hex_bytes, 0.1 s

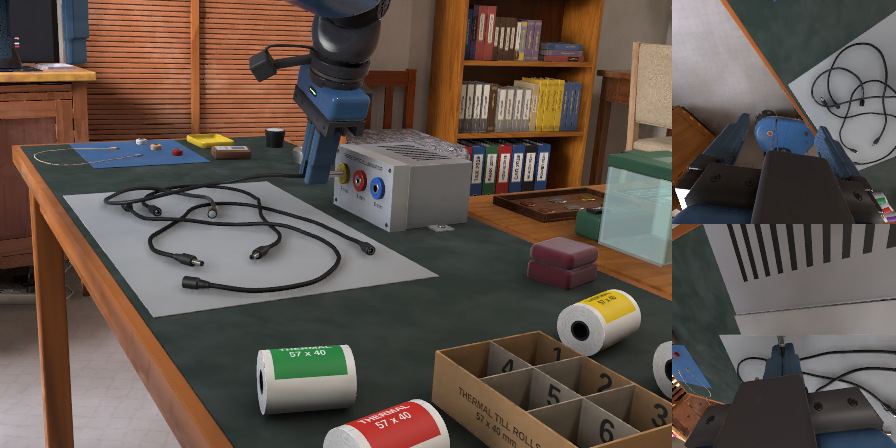R -17 200 949, -16 94 30, 44 34 -83, 6. L -349 70 949, 0 100 0, 95 0 -30, 94. Camera 251, 1 27 96, 100 -4 0

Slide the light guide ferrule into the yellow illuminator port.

8167FE801800800801FED7FD8047FC800800801000
